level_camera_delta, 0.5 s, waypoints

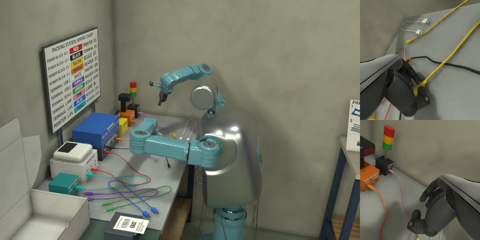R -83 777 2027, -26 97 5, 20 0 98, 13, tips 18 27 106, 18 67 108, 7 43 74. L -102 971 1832, -16 99 6, -37 0 -93, 0, tips 18 -35 106, 19 -56 108, 7 -43 68. Base. Camera 974, 2 40 92, 100 -4 0

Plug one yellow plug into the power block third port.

R500500499500500500501t500499501i500501500m500500500 L500478500501499501499t501494497i501507497m500500496 B500501500
